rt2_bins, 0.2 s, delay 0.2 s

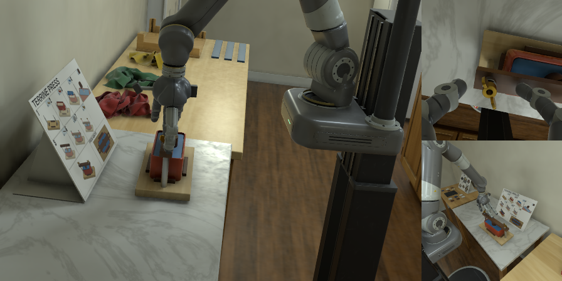R 486 103 1008, 0 0 -100, 9 -100 0, 70, tips 0 -48 175, 30 122 160, 0 45 176, -30 124 157. Base. Camera 499 1676 1654, -7 -92 -38, -99 4 11

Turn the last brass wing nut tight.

0 131 122 135 128 128 128 137 128 128 128 128 128 128 128 128 128 128 128 128 128 128 128
